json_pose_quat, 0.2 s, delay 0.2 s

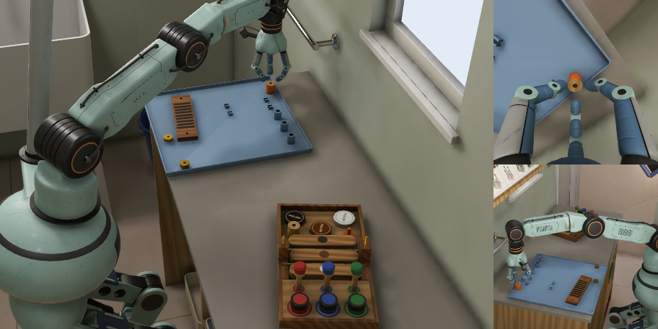R 574 357 65, 0 0 -100, 97 24 0, 34, tips 0 -25 146, 22 12 146, -21 12 146. Base. Camera -55 -1416 1189, 24 75 -61, 95 -30 0
{"arm": {"position": [0.574, 0.357, 0.065], "rotation": [0.001, 0.616, 0.788, 0.002], "gripper": 0.034, "thumb": [0.000, -0.025, 0.146], "index": [0.022, 0.012, 0.146], "middle": [-0.021, 0.012, 0.146]}, "base": [0.000, 0.000, 0.000]}

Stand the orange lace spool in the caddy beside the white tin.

{"arm": {"position": [0.574, 0.356, 0.057], "rotation": [0.000, 0.618, 0.786, 0.002], "gripper": 0.037, "thumb": [0.000, -0.027, 0.146], "index": [0.024, 0.013, 0.146], "middle": [-0.023, 0.013, 0.146]}}
